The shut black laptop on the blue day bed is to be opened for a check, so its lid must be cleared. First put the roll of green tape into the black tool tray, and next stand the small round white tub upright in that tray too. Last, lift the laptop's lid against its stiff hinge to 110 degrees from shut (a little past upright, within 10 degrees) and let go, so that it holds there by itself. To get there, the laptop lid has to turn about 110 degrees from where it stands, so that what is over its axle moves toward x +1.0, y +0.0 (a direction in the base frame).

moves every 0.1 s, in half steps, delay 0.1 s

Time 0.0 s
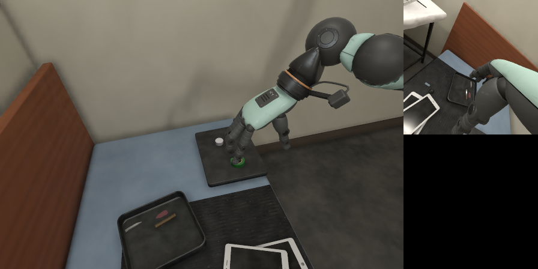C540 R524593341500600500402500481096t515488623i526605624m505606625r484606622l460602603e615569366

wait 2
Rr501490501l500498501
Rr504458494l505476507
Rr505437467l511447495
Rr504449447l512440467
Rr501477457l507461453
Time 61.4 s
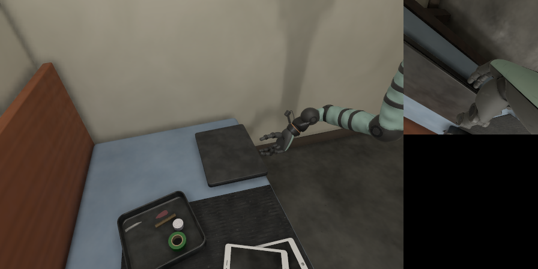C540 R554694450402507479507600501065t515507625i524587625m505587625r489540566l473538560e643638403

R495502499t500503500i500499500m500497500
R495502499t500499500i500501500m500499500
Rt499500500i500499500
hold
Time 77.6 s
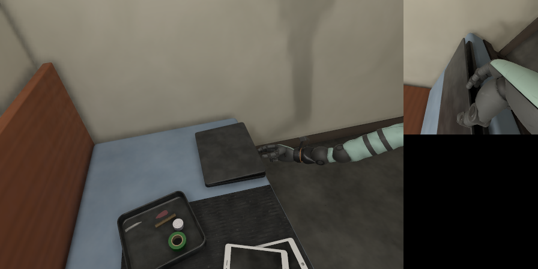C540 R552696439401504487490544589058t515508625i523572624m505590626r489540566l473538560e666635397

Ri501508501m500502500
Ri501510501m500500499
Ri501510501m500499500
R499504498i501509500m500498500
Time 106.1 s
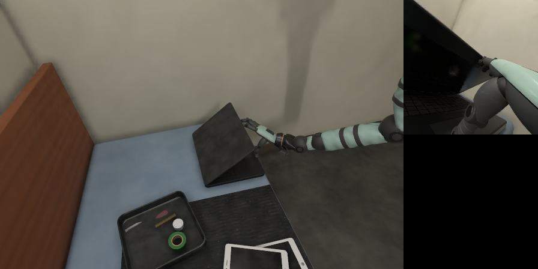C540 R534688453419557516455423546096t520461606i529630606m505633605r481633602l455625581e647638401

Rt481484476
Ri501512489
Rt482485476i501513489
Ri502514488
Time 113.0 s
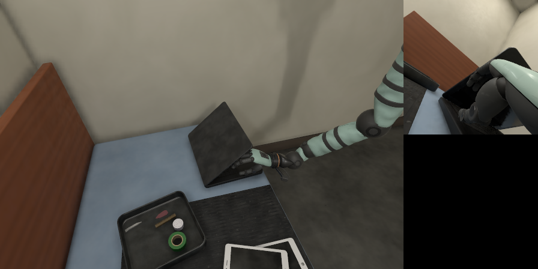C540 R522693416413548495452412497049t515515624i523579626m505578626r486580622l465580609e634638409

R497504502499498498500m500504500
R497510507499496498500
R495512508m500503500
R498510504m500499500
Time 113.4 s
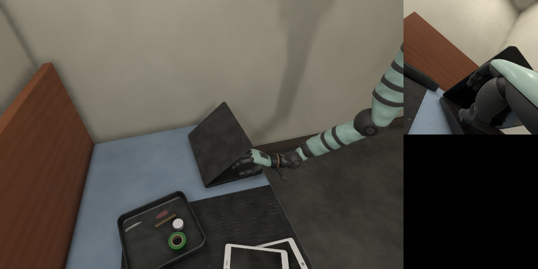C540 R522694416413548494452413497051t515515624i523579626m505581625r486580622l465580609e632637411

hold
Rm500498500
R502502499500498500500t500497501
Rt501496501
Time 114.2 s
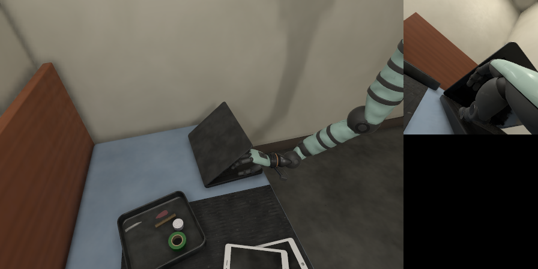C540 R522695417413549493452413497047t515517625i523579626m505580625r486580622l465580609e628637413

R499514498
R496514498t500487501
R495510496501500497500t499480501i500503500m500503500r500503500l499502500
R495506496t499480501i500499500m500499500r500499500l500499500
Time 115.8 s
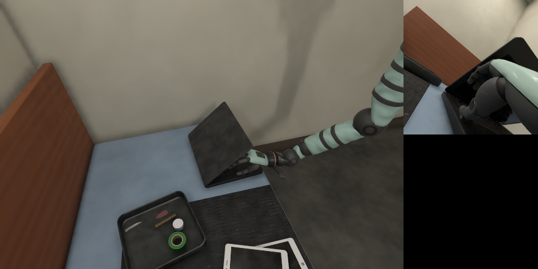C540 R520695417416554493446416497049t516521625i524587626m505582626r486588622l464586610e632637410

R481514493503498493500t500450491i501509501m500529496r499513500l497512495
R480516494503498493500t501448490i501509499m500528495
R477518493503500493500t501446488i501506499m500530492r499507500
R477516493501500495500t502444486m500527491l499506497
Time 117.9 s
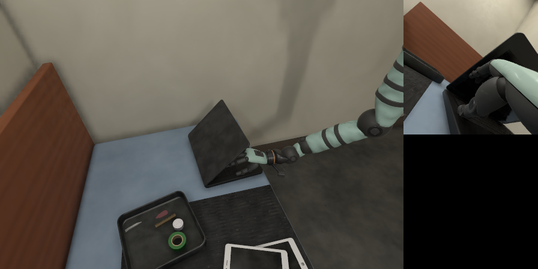C540 R519695417420559494441419495069t518520627i526604625m505603626r484605622l461600605e635638408

Rt507438479
Rt507439480
Rm500530488
hold
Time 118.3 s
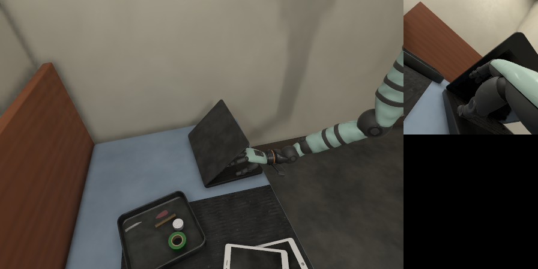C540 R519695418420559494441419495069t519520627i526604625m505604626r484605622l461600604e635638408

Rt507438479
hold
hold
hold
hold
Rt506439479
Rt506438479
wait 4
Rt505439479
Rt505438479
hold
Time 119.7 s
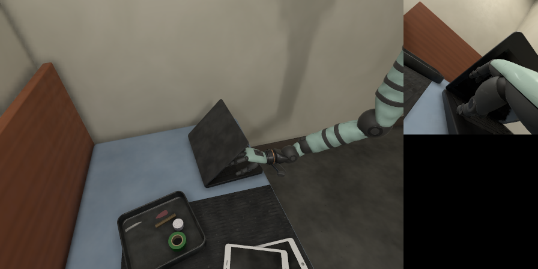C540 R519695418420559494441420495070t519519627i526604625m505605626r484605622l461600604e635638408

R481520488m500528489r500499500
R480514486499500498500t505436477i500503499m500531487r500503499l499504498
R480510486t505439479i500499500m500528489r500499500l500501499
R480512486501500497500t505437477i500502499m500530486r500503499l499503498
R483514487500500496500t505442478i500499500m500527488r500499500l500499500
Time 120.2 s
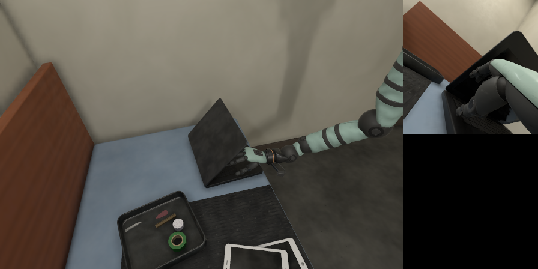C540 R518694417420560494440420495075t519516627i526605624m505606626r484606622l460602603e635638408

R483514487t505440477i500504499m500530486r500503499l499503498
R486514488500500496500t505444478i500500501m500526489r500499500l500500501
R488516488499502494500t506443476i500503498m500528486r500503499l499503498
R488516488499502494500t506450481i500497501m500522490r500498501l501498502
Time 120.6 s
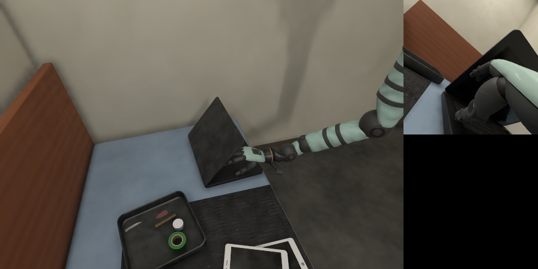C540 R517693417421562494439421495085t518509626i526607624m505610624r484607621l460604602e636638407

R487516489499500494500t506448480i500502499m500524489r500502500l500502499
R487520489498500492500t506453481i500498500m500519492r500495501l500498501
R482520490498500492500t506450478i500503499m500521491r500499500l500501500
R481520488498500492500t505452479i500502499m500518493r500498500l500499501
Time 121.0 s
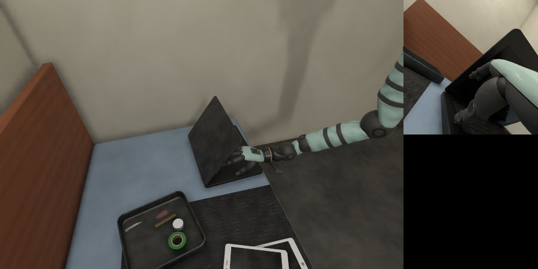C540 R516692417423563495437423495086t518505627i525601626m505611623r484605622l460602603e637638407

R479522489499500491500t505450477i501507497m500520492r500504499l499503498
R480524491498500489500t506454479i500503499m500517494r500502500l500501500
R479524489t505452477i501509496m500519492r500504498l499503498
R477522488499500491500t505457480i500503499m500515495r500499500l500499501
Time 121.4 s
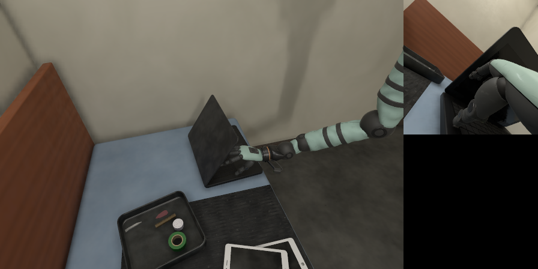C540 R514691417424565495435424495092t518501626i526604625m505612623r484608621l460604602e636638407

R477522488499500491500t505456478i501506497m500517493r500503498l500502499
R477522488499500491500t504461482i500499500m500513496r500499501l500499500
R477524488499500491500t504460480i500504498m500517494r500503499l499503498
R477522488499500491500t504461478i501508496m500520491r499505497l499505496
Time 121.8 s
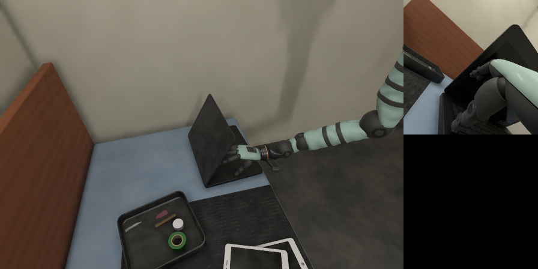C540 R513691417426567495433426495096t519494625i526606624m505611623r484609620l460604602e636638407

R478522487t503461477i501508495m500524486r499508495l498508494
R483522487t503461477i502514492m500527483r499510493l498508494
R488522488t503459473i502518487m500531479r499510493l498509492
Rt503457467i503522483m500535474r499510492l498510490
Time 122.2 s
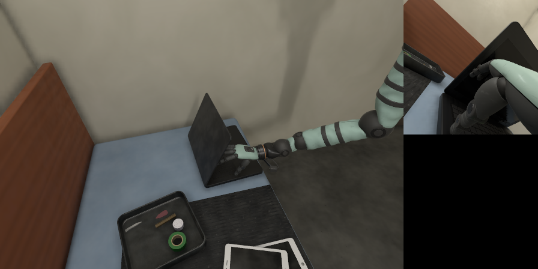C540 R510690417428569495431428495096t518489623i526608622m505612620r483617615l458611597e636638407

R495520489t503455464i503525479m500534472r499510492
Rt502456462i503523480r499507493l498510489
Rt501460462i503523478m500527477r499507494
Rt499468466i502518482
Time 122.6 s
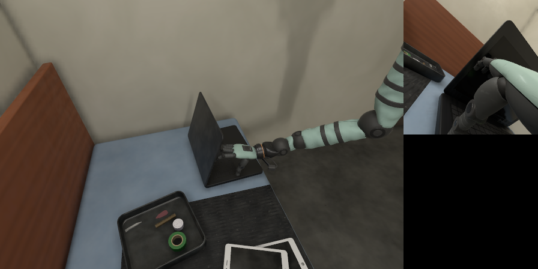C540 R509690417429571495430429496096t521474616i528625607m505632604r481629606l456620589e636638407

Rt498477474i502517485m500518486
R503524489t497479475m500514490
Rt496480476i501512491m500512493
Rt495481476i501510492m500510495
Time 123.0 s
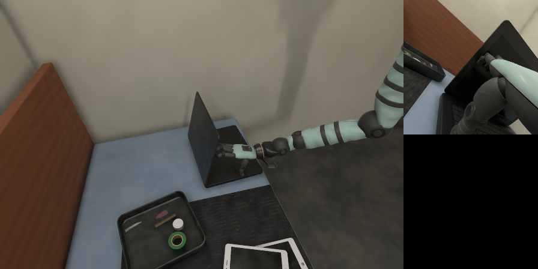C540 R509690417430572495428430496096t521462607i530635598m505641596r481633602l455624583e636638407

Ri501509494m500508496
Rt495489489i500500503m500498505r500497502l500499501
R510522494t496500499i500496506m500492507
R514520496t496509506i499491508m500489508r501495504l501498503
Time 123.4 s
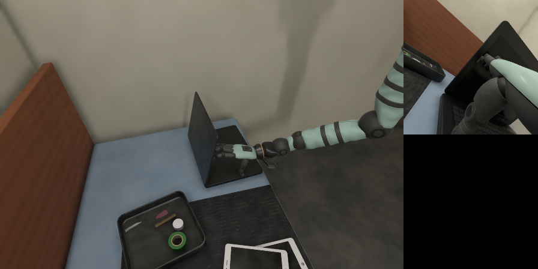C540 R509690416430571495429430497096t519462606i530637600m505642599r481632603l456623585e636638407

R518516499t497518512i499487510m500488507
R520510502t497524514i499484510m500488507r501495505l501498503
R514502503t498523512i499485509m500489507
R504498502501498509500t498519509i500489507m500491506
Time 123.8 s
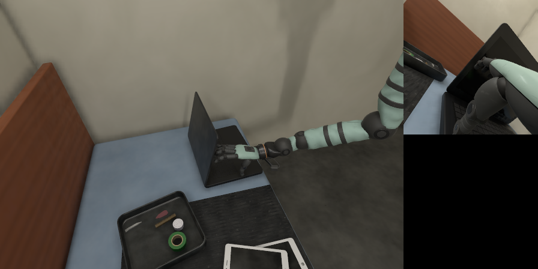C540 R513690416431572495428431496096t517475615i528623610m505629608r482627607l456621587e638638406

Ri500494504
Rt500479488i501509496m500504500
Ri501511495m500505499
R500498500500500500500
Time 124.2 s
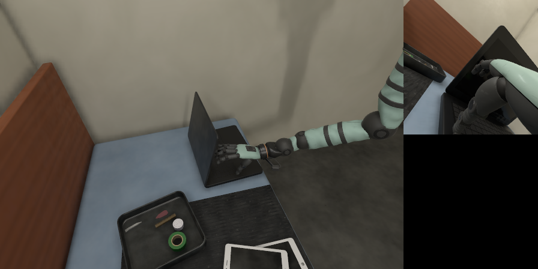C540 R513690416429570494430428495096t515481618i527619614m505623613r482625609l456619589e638638406

R498494504500500500500t500491495
R498490504500500504500t500498501i500499501m500498502r500498502l500498502
R501488502t500502502i500499500m500500501
R504490500500500504500t500509505i500496502m500498501r501495504l501496504
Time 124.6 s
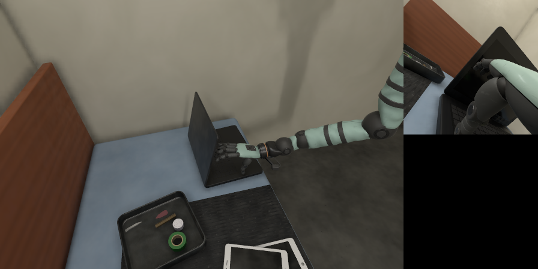C540 R512688417428569494431427495096t515469612i528624612m505625613r482625610l457619590e638638406

R503494498500500507500t500501502i500499501m500498501r500497502l500499501
R501498497498500508500t500503503i500498503m500495504r501495503l501496503
R496498498499500510500i500498502r500496502l501496503
R495500496499500510500t500503501i499496503m500495503r501495504l501496504
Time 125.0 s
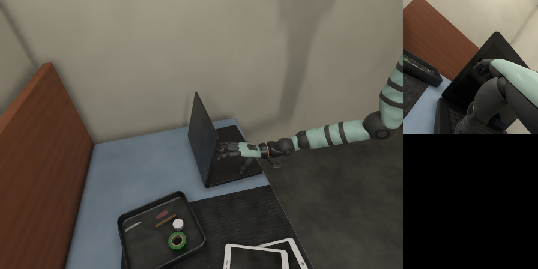C540 R513687416425565494435424495096t515473616i528622614m505622615r482620613l457615593e639638406

R497500495499500510500i499495504m500495504r500496503l501496504
R497500495501500509500t500504501m500495503r500496503l501496504
R497502495501500509500t500507502i499495503m500495503r500496502l501495503
R495502496499500510500t500507503i499493504m500495503r501495503l501495503
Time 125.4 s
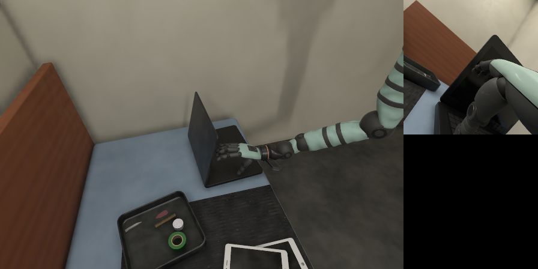C540 R512686415420560494441420495096t515477618i527617618m505616620r483614617l459610598e637638407

R495502496498500508500t500504502m500495503
R493502497500500507500i499495503m500495503r500495503l501496503
R493504497500500507500t500503502i499495503m500495503
R492504495t500503502i499495503m500495502r501495501l501496503
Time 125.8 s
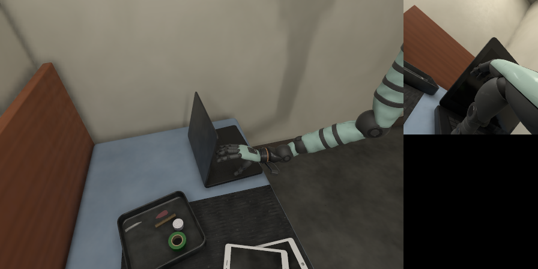C540 R511687414416553494447416496096t515483620i526609622m505609624r484608621l460604602e632637408

R492504495499500503500t500504502i499494502m500496501
R492504495t500505502i499495502m500495500r500495500l501497502
R491504496t500505502m500496500
R489506497i500496501m500495500r500495500l501497502
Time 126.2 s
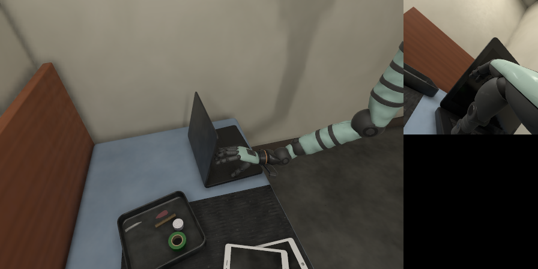C540 R509687413415552494448414496096t515488623i526603625m505603625r484603621l461600604e629637409

R489506497t500503501i500496500m500496500l501497502
R489504497t500504501i500497500
Rt500507502
Rt500514502i500496501m500497500
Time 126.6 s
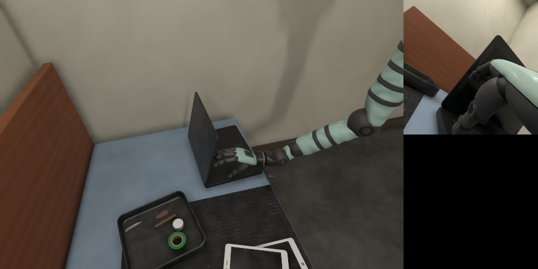C540 R507688413415552494448414496092t515492624i525598626m505599625r485599621l462596606e627637410

Rt500500499i500499500m500499500
Rt500498500i500499500
Rt500493498i500502499m500502500
Rt500498499
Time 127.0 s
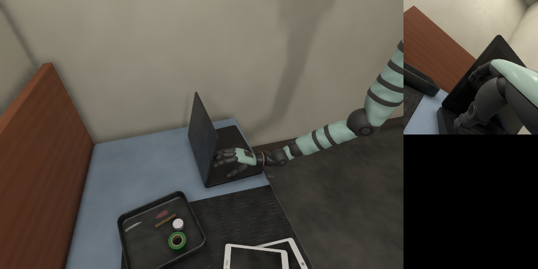C540 R507688413415552494448415496085t515497625i525597626m505597625r485599621l462595607e627637410

R500502500m500501500
R500508500501500502500
R498512501
R498512501
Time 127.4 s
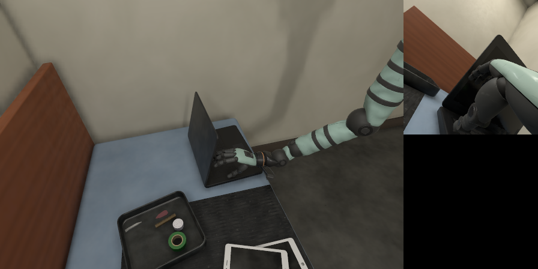C540 R507689413415552494449414496088t515495624i525598625m505598625r485599621l462595607e626636410

R500510500
R502508499
Rt499495500
Rt500493499
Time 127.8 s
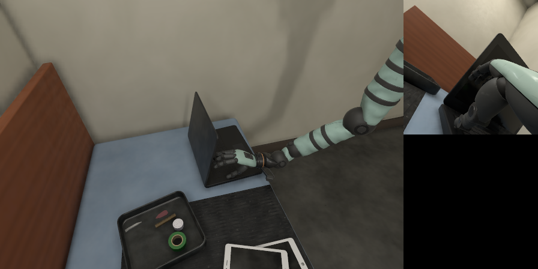C540 R507691413414551494449414496083t515500625i525598625m505598625r485599621l462595607e624636411

Rt499492499
R500506500t499491498
R500510500t499490498
R500512500t499486497i500502500m500502500r500502500l499503499
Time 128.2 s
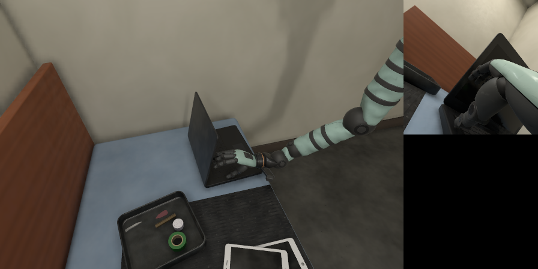C540 R506691413414551494449414496082t515501625i525598625m505598625r485599621l462595607e624636411

R500512500499500498500t499483496i500503500m500503500l499504498
R497510499500500496500t499482496i500501500m500502500l499502499
R497510499501500495500t499477493i500503500m500504500r500504500l499503498
R496512498501500495500i500501500m500501500r500501500l500501500
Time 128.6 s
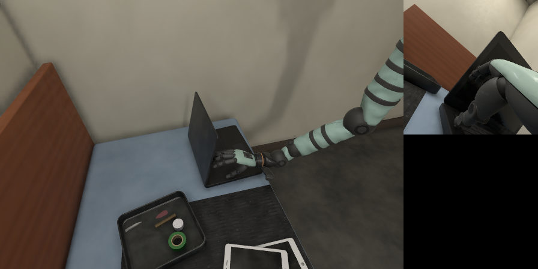C540 R506691413416553493447415496084t516501626i525600625m505601625r484601621l461598605e624636411

R496514498500502493500t499473490i500504499m500504500r500504500l499503498
R495516499500500493500t498471490i501505498m500506499r499506499l499505498
R493516497501500495500t498468488i501507497m500507498r499507498l499506496
R496518498501500495500t498468487m500505498
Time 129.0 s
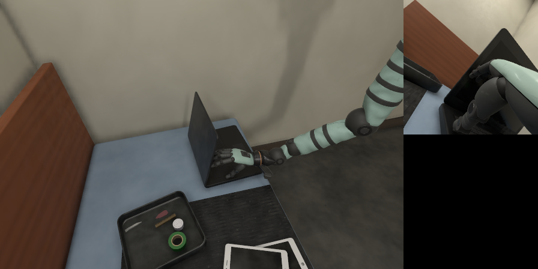C540 R504690413418557493443418496095t517496625i526604624m505607625r484607621l460603602e626636410

R492520495503500493500t497464483i501509496m500505497r499505497l499506496
R490518495502500492500t497463482i501508497m500502499r500502499l499504498
R487518494501500490500t497459477i501514493m500506497r500504498l498507495
R482518494503500489500t496461481i501511496m500501500r500498501l500499500
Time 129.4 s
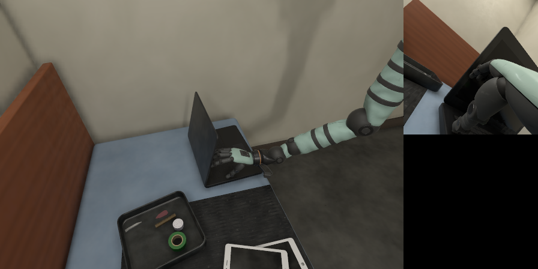C540 R504690413420560493441420496096t516493623i526604624m505610622r483612618l459608599e626636410

R478518495503502489500t497460478i502515493m500504498r500502499l500501499
R475518494502502487500t497463481i502515495m500503500r500499501l500498501
R471520494503500486500t498460477i502520491m500508497r500504498l499503498
R466518495503500486500t498464482i502517493m500504500r500499501l500499501
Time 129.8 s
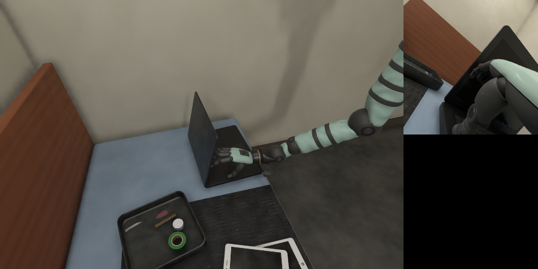C540 R503690413422563494438422496096t516489620i526605623m505611622r483613618l459608599e626636409

R465518493503502486500t497462479i502521490m500507498r500502499l500502499
R467520492503502486500t497461476i503525487m500510496r500503497l499503498
R468524494502500487500t498461472i503531482m500514493r499507495l499506495
R475526497503500489500t498471482i502520492m500505501r500496502l501496502
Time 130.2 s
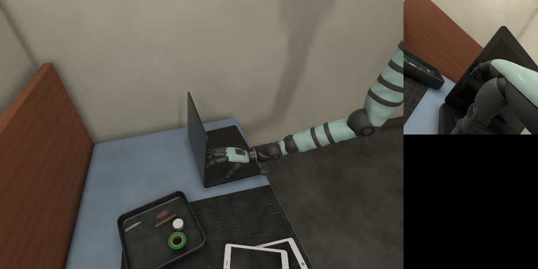C540 R500689413427568494433426495096t515481620i526607621m505614619r483617615l458612597e625636409

R477524497502502492500t499473481i503524489m500506500r500497502l500498501
R477524497502502492500i503524488m500505501r500498502
R473522498501502495500t499475481i503527482m500508496r499505497l498507495
R474522499501502495500t499474480i503529479m500511493r499508494l498510491
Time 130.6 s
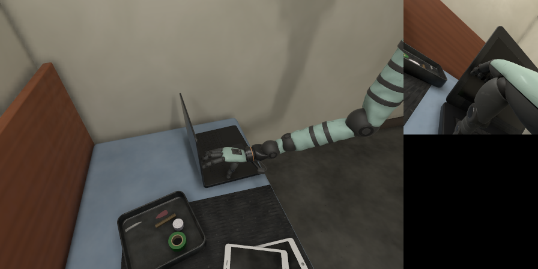C540 R498690412431572494428431494096t515472615i527613621m505619619r483615617l459608600e624636409

Rt499476478i504531473m500511491
R485518498t499477477i504529471m500508491r499507494l498509491
Rt498477476i503521473m500506492r499512490l497511488
R490516495t499481480
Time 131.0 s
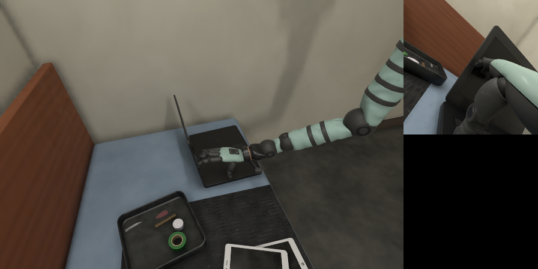C540 R496690413432573495427431495096t516462606i530641596m505631608r482626608l457618590e622636409

Ri501504492r499507493
Rt499483482i499494508m500503498l499503496
Ri499490512m500503498r500501499
Ri499490512m500504499
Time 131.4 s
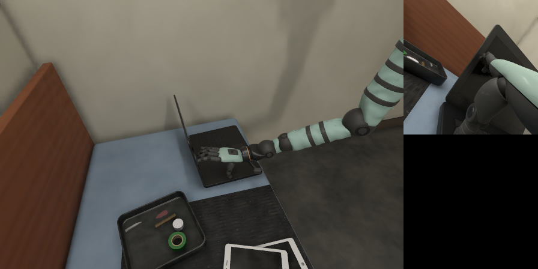C540 R496690413432573495427432495096t516462606i531644591m505631606r481632602l455625582e622636409

R497516495i499489512m500503499
R495520496501502497500i498488513
R493522497500504493500i498486514
R489524497500504488500i498483514m500499500
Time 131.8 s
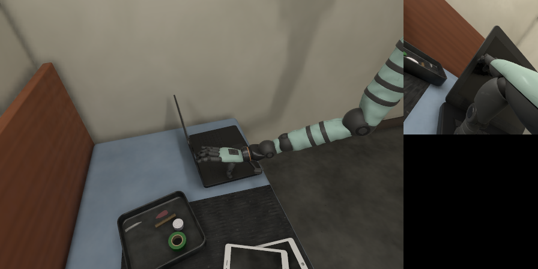C540 R496690413432573495427432495096t515462606i530641596m505635604r481633602l455625582e622636409

R487524498501504486500t500483483i498481515m500499501
R487524498502506485500i498480515m500499501
R487524498503506482500i498481513
R487524498502504480500i498483511
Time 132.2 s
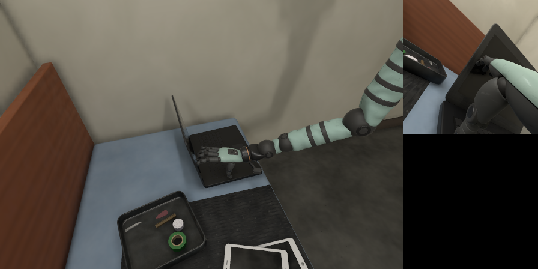C540 R495691413434575497425434497096t515462606i529634603m505634605r481633602l455625582e622636409

R487524498502504480500
R487524498502506480500
R486526497502506480500t499483482i499491506
R487526498502504480500i499494505
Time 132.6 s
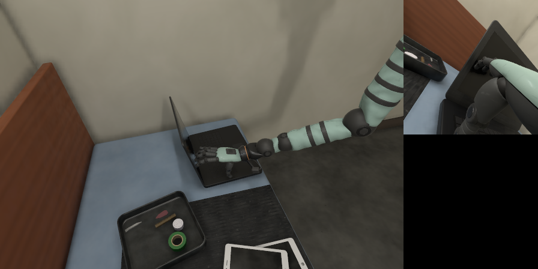C540 R495691414439579498421439499096t515462607i528625608m505634605r481633602l455625582e622636409

R487526498502504480500i500496504
Ri500497503
Ri500498502
Ri500499502
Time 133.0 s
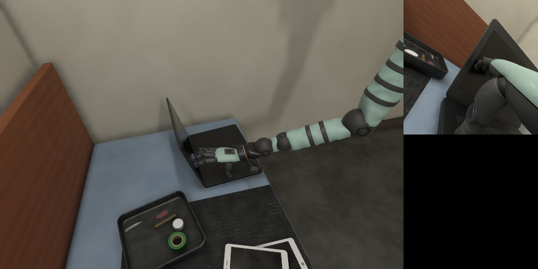C540 R494692414442581498419442499096t515462606i528627608m505634605r481633602l455625582e621636408

Ri500500502
Ri500500501
Ri500500501
Rt500484483i500501500
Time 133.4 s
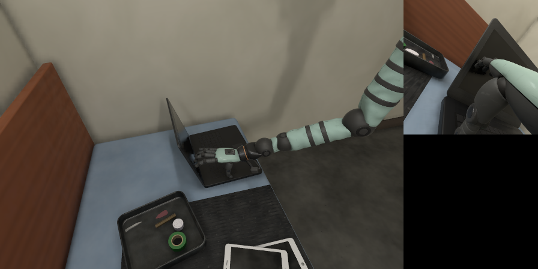C540 R495693414442581499419442499096t515462606i529629607m505634605r481633602l455625582e621636408

R487518498502502487500i500501500
R486520499502502485500
R485522498501504483500i500501500
R483522499501504483500
R483522499503502482500i500499501
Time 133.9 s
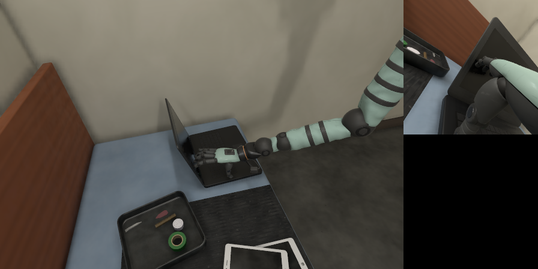C540 R495693414444583499417444499096t515462606i529632605m505634605r481633602l455625582e621635408

R485522498502502480500
hold
R487518498501502486500
R490520499i499495504
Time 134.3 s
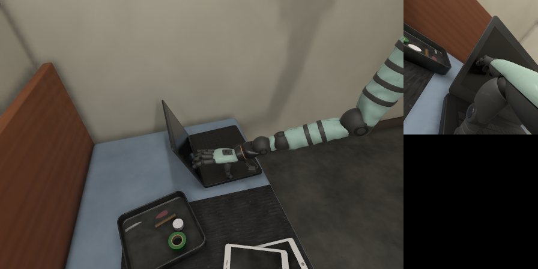C540 R494694414449586499414449499096t515462606i529635602m505634605r481633602l455625582e619635409

Ri499494505
hold
Ri499493506
Rt499485484
R490518499501504490500i499492507
R497514499501504495500i499491507
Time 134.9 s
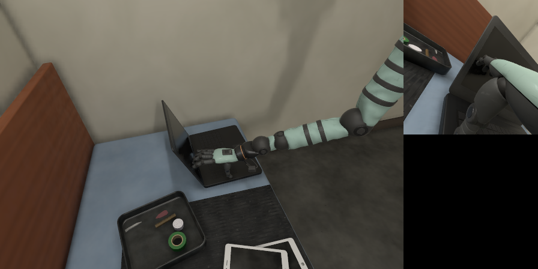C540 R494694414449586499414449499096t515462606i529635602m505634605r481633602l455625582e619635409

R503508501502502499500i499491507
R510500501501502502500i499493505
R517492501500502504500i500499501
R522482501i500504497
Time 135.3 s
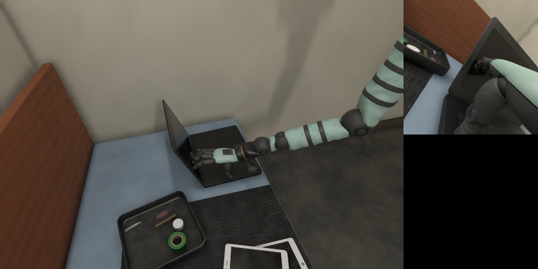C540 R494693414446584500416446500096t516462606i528627609m505634605r481633602l455625582e621636408

R521468504500500504500t498487487i501506496
R525460503t499496497
R539456502t499499499i500502498
R552450501t499500500
